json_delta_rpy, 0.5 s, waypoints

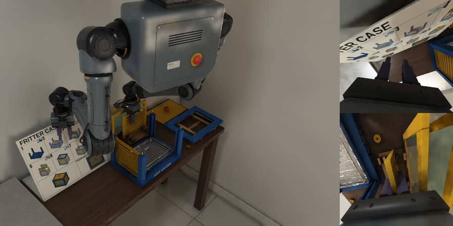R 433 -94 115, 0 0 -100, 98 22 0, 12. L 310 310 249, 0 0 -100, -34 -94 0, 32. Base. Camera -856 624 1195, 65 -50 -57, -57 -82 7

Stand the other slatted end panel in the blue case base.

{"right": {"position": {"x": -4.7, "y": -2.1, "z": 190.3}, "rotation": {"roll": -0.1, "pitch": -0.4, "yaw": -23.4}, "grip": 0.08}, "left": {"position": {"x": 0.0, "y": -0.1, "z": 0.1}}}
